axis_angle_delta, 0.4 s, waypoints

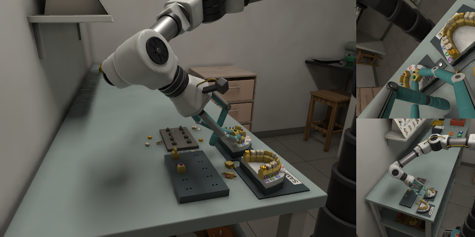R 387 -5 64, -71 -26 -65, 62 20 -76, 41, tips 0 53 154, 13 6 201, -13 6 201. Base. Camera 606 518 311, -15 -92 -36, -99 16 -1

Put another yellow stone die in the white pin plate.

position: -0.1 -0.1 -1.1; gripper: 2.6; thumb: 0.0 0.1 0.0; index: -0.5 -0.1 -0.2; middle: 0.5 -0.1 -0.1
base: 0.0 0.0 0.0
